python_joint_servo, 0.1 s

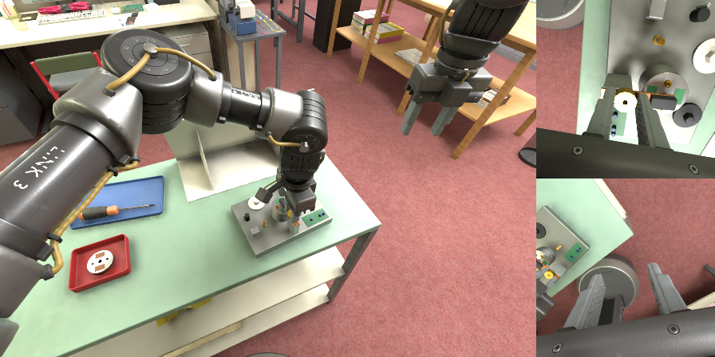R joints 129 29 -128 93 -71 33 -31, 556 -290 322, 0 0 -100, 0 -100 0, 50. L joints 97 -10 -114 81 -66 10 115, 493 -45 100, 0 0 -100, 92 39 0, 24. Torso joints 716. Base. Camera 128 3 649, 66 2 -76, 3 -100 0
right.servo_j([2.252, 0.501, -2.239, 1.629, -1.238, 0.568, -0.546])
right.gripper.move(0.050)
left.servo_j([1.691, -0.169, -1.996, 1.418, -1.146, 0.182, 2.005])
left.gripper.move(0.024)
torso.move(0.716)
base.move(0.000, 0.000, 0.000)

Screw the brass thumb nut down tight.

right.servo_j([2.252, 0.501, -2.240, 1.628, -1.238, 0.569, -0.547])
left.servo_j([1.731, -0.186, -2.067, 1.435, -1.067, 0.224, 1.537])
left.gripper.move(0.000)
